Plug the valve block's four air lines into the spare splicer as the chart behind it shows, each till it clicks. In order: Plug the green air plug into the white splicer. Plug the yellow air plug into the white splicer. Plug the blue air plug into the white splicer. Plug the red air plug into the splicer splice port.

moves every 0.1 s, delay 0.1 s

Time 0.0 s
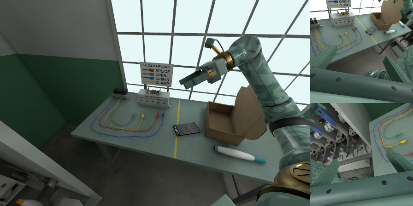C538 R527547336414550491511536593110e610568301 L416539286569550553562498421110e368554199 E476537

hold
R500497499e503494498 L500497499
R500491499e508482495 L500491499e501492499
R501483498e511470492 L501483498e502485499
R501476498e510464492 L501476498e502479500
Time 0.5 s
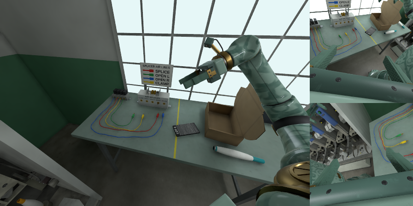C538 R527546337414550491511536593110e613564300 L416539287569550553562498421110e368554200 E476538

R501472499e507463495 L501472498e502477502
R500474500e504469497 L500474499e502479502
R500478500e503474497 L500479501e502480500
R500482500e502477496 L500482501e502481499
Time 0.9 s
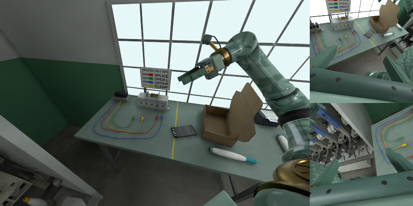C538 R525544340414550491511536593110e613559302 L414537290569550553562498421110e368553204 E476537

R500481500e502477496 L500481500e502481499
R500480500e501476497 L500480499e502480499
R500479500e501476497 L500480500e502479499
R500480500e502475497 L500480500e502479499
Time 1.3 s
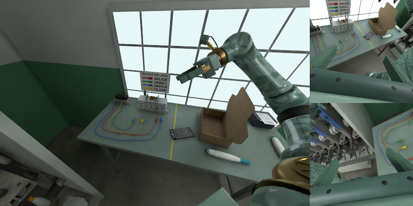C538 R524545343414550491511536593110e613558303 L413537293569550553562498421110e368554206 E476537

R500483500e502476496 L500483500e502481498
R500490500e503481495 L500490500e502485496
R500496501e502489497 L500496501
hold
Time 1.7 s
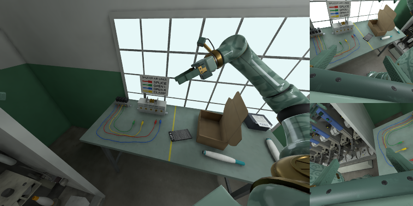C538 R523548345414550491511536593110e613557304 L412540295569550553562498421110e367555207 E476537

hold
hold
hold
B500500498
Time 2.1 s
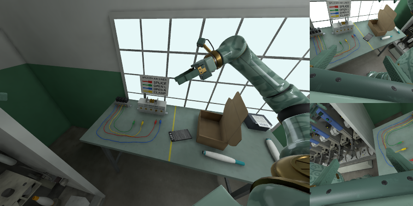C538 R523548345414550491511536593110e613557304 L412540295569550553562498421110e368554207 E476537

B499498489
B497496475
B495494461
B494492448
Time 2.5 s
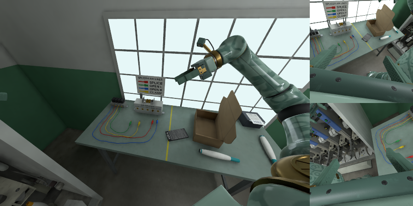C538 R523547345414550491511536593110e613557304 L412540295569550553562498421110e368554207 E476537

B493490438
B492489432
B492488427
B492488425
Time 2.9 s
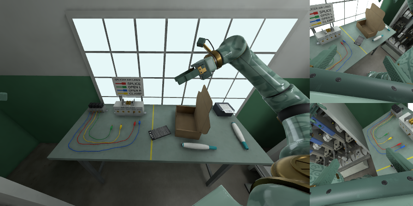C538 R523547345414550491511536593110e613557304 L412540295569550553562498421110e368554207 E476537

B492489428
B492490436
B493491445
B495493454
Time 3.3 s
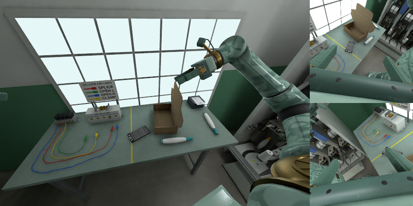C538 R523547345414550491511536593110e610557306 L412540295569550553562498421110e367554204 E476537

B497495468
B498497483
B501499494
B505500498
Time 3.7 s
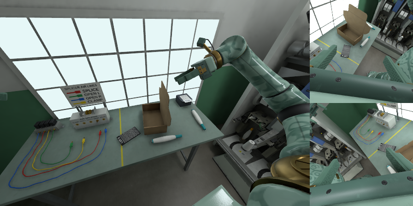C538 R523547345414550491511536593110e612557304 L412540295569550553562499421110e367554207 E476537

B509499496
B514497492
B519496489
B523496487
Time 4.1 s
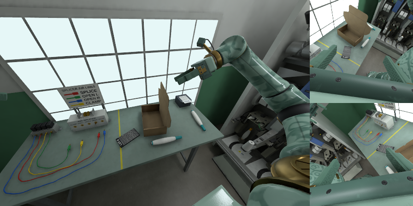C538 R523547345414550491511536593110e613557304 L412540295569550553562499421110e367554207 E476537

B526496486
B528495485
B528495485
B528495484
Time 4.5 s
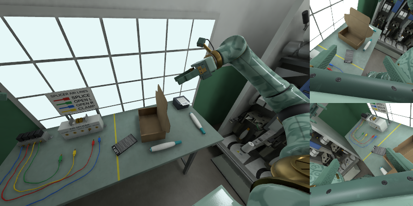C538 R523547345414550491512536593110e613557304 L412540295569550553562498421110e368554207 E476537

B528495484
B527495485
B524495487
B521496489
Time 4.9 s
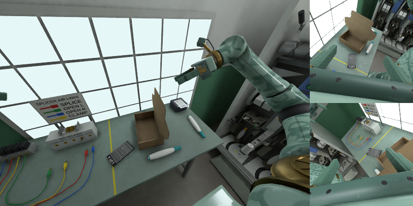C538 R523548345414550491511536593110e613557303 L412540295569550553562498421110e368554207 E476537

B517497490
B512498493
B507499496
hold
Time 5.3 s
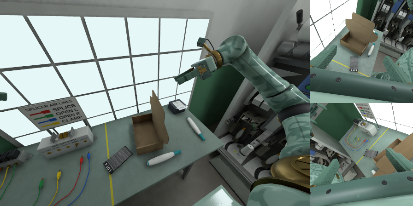C538 R523548345414550491511536593110e613557303 L412540295569550553562498421110e368554207 E476537

L500499498
hold
hold
R500500500
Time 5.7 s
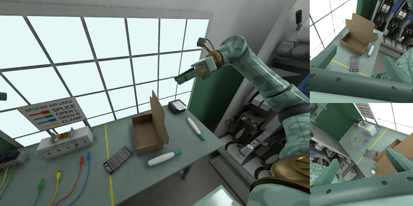C538 R523547345414550491511536593110e613557304 L412540295569550553562499421110e367554207 E476537

hold
hold
hold
E511501
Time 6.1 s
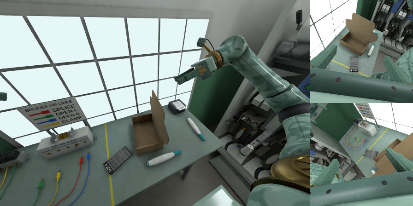C538 R523547345414550491511536593110e613557304 L412540295569550553562498421110e367554207 E476537

E534503
E567506
E600510
E626512
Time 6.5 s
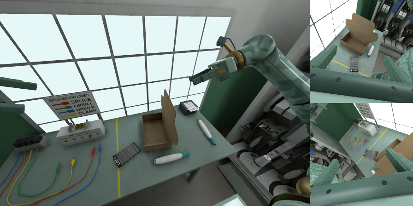C540 R549547337414550511532536588110e627556277 L430539313579550536542498409110e366554238 E489539

E641514
E641513
E628512
E604510
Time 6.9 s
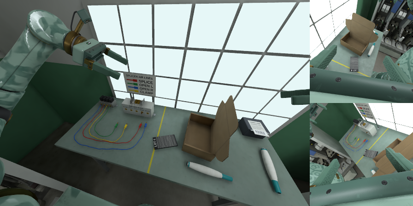C543 R602546291435550557576536555110e633555198 L490538339586550486484498401110e395553312 E523542

E570507
hold
hold
hold
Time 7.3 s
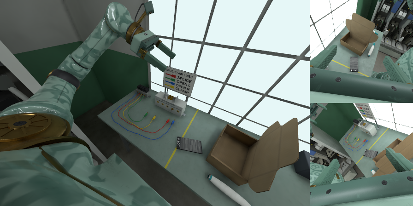C544 R614545265450550571586536535110e622555167 L517537338580550466461498408110e418552335 E537543

hold
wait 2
L499501500500500499492
L498506502498502495500
L496513504496505490489
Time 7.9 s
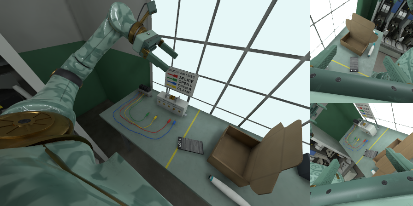C544 R615545265451550572587536535110e622555167 L517538338580549465461499408102e418553334 E537543

L493521507494505483500
L491527510492503478492
L489532514492496474500e470520473
L489534517493487474492e465510469
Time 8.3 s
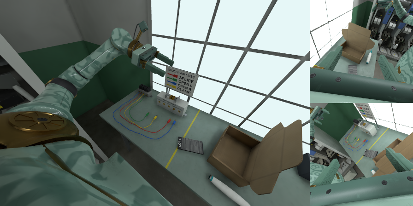C544 R615545265451550572587536535110e622555166 L514548342588521457456501410085e408563326 E537543

L489535518493480477500e469507470
L490536519493476481492e479527467
L490534520492475483500
L488532520491474484491
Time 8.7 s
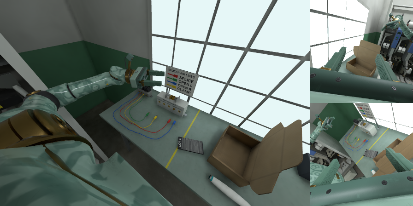C544 R615545265451550572587536535110e622555167 L510562351598488486486501401069e399574311 E537543

L486533520489472486500
L485535520487472488492
L484540521485472491500
L483546523484471495492
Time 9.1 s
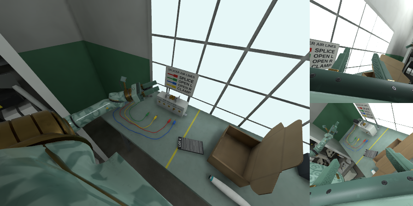C544 R615545265451550572587536535110e622555167 L504577360591470530526483405052e404598289 E537543

L482550523481473499500
L481554524478474501492
L480556523478476504500
L481556522478479509500
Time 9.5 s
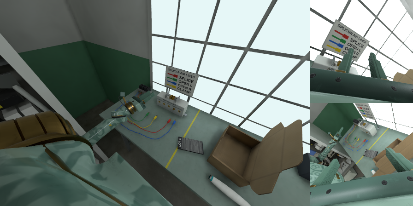C544 R615545265451550572587536535110e622555167 L496599370571484569559459430036e413608274 E537543

L484552519480485517500e491491514
L486546516483491525500e479479532
L487541513487497530500e474470544
L489536510490501531497e477465549
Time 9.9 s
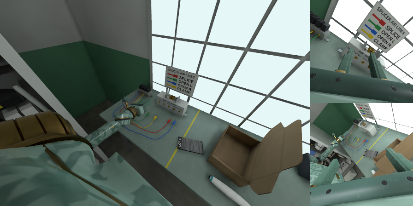C544 R615545265451550572587536535110e622555167 L489621378555522581582465454036e407601285 E537543

L490530508491503529500e485466546
L491524506492503524500e493472538
L493517504494503518500
L495511503496502512500
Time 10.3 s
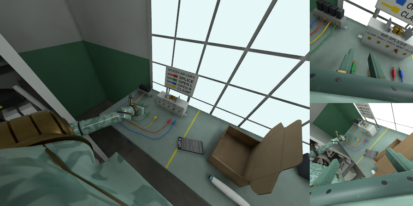C544 R615545265451550572587536535110e622555167 L485633381543551575588494453033e403590301 E537543

L497505502498501506500
L499501500
hold
hold
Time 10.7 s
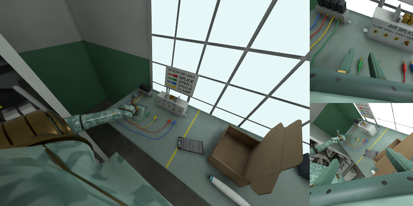C544 R615545265451550572587536535110e622555167 L484635381540556573588500452033e403588303 E537543

hold
hold
L502509499499501501497
L503520499
L504530499498502501500
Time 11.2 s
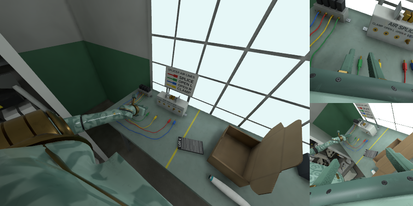C544 R615545265451550572587536535110e622555167 L485638381540557572587500451030e403588303 E537543

L505537498497503501500
L505538500498502501500
L505533502499501501500
L504523503499501501500
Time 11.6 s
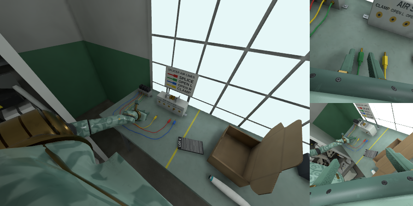C544 R615545265451550572587536535110e622555167 L487653381541559569586500449030e409594303 E537543

L502514503
L501506501
hold
hold
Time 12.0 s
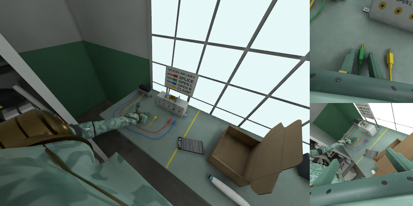C544 R615545265451550572587536535110e622555167 L488658382541560569585500448030e413597303 E537543

hold
L500500500500500500470
hold
hold
hold
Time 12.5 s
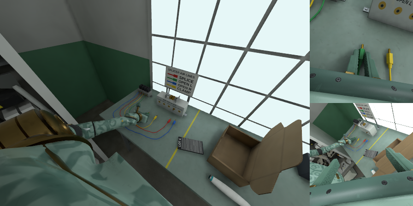C544 R615545265451550572587536535110e622555167 L488658382542560569585500448014e413597303 E537543

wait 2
L504488504
L512477507500501500500e500493510
L528474508500503500500e510495516
L541478508500505500500e521499520
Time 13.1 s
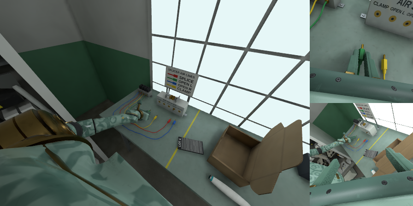C544 R615545265451550572587536535110e622555167 L494651384543560568584500446014e415595307 E537543

L548485510500506500500e530502521
L546493511499506500500e533503519
L535497513500504499500
L522499514500502499500
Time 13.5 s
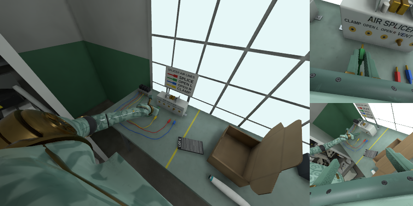C544 R615545265451550572587536535110e622555167 L512647389548560564580500440014e428596315 E537543

L510499509500501500500
hold
hold
hold
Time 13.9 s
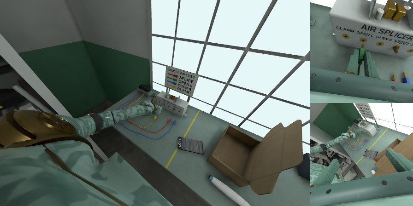C544 R615545265451550572587536535110e622555167 L515647392548560564579500439014e431596316 E537543

L502500503
L504501507
L505501508
L505500507
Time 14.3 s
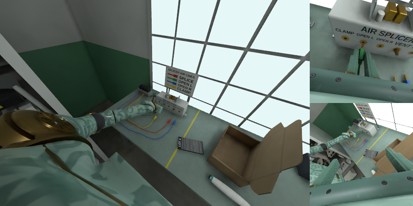C544 R615545265451550572587536535110e622555167 L517648394548560564580500439014e433596318 E537543

L505499507
L505499507
L505499508
L506499509
